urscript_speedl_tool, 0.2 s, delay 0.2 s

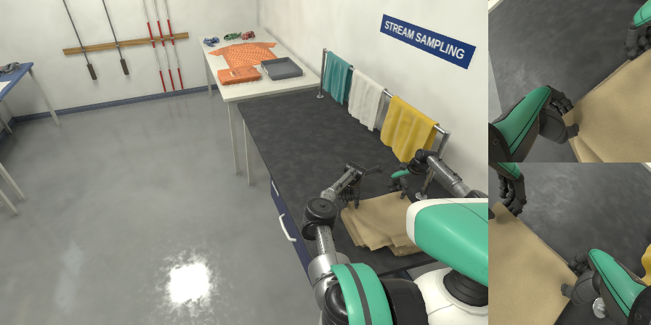R 605 966 931, 2 92 -39, -42 36 83, 20, tips 15 31 124, 21 66 125, 4 65 125, -13 61 122, -28 63 109. L 402 962 891, 17 93 -34, 7 -35 -93, 27, tips 15 -26 124, 21 -68 125, 4 -68 125, -12 -68 122, -28 -70 109. Base. Camera 1830, -4 62 78, 100 7 0

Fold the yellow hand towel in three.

speedl(in_tool([0.003, 0.016, -0.015, -0.18, 0.04, 0.00]), a=5) # right
rq_move(167) # right
set_thumb([0.000, -0.017, -0.002]) # right
set_index([0.000, 0.011, -0.002]) # right
set_middle([0.000, 0.012, -0.004]) # right
set_ring([0.000, 0.027, 0.000]) # right
set_little([0.000, 0.021, 0.000]) # right
speedl(in_tool([-0.002, -0.013, -0.008, 0.14, 0.00, 0.02]), a=5) # left
rq_move(164) # left
set_thumb([0.000, 0.000, 0.000]) # left
set_index([0.000, 0.000, 0.000]) # left
set_middle([0.000, 0.000, 0.000]) # left
set_ring([0.000, 0.000, 0.000]) # left
set_little([0.000, 0.000, 0.000]) # left
set_base([0.000, 0.000, 0.00])
